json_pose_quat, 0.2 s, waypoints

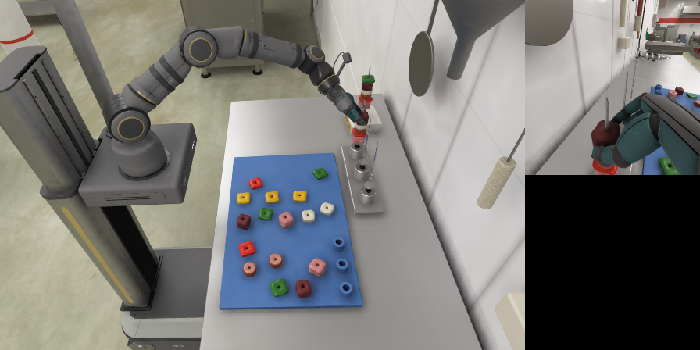R 688 70 159, 68 0 -73, 0 -100 0, 20, tips 13 16 105, 12 60 105, 6 38 53. Base. Camera 463 -767 794, -6 70 -71, 100 1 -7
{"arm": {"position": [0.688, 0.070, 0.159], "rotation": [0.001, 0.930, -0.002, 0.366], "gripper": 0.020, "thumb": [0.013, 0.016, 0.105], "index": [0.012, 0.060, 0.105], "middle": [0.006, 0.038, 0.053]}, "base": [0.000, 0.000, 0.000]}

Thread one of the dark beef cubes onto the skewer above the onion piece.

{"arm": {"position": [0.686, 0.069, 0.158], "gripper": 0.027, "thumb": [0.013, 0.009, 0.105], "index": [0.012, 0.068, 0.105], "middle": [0.006, 0.037, 0.056]}}
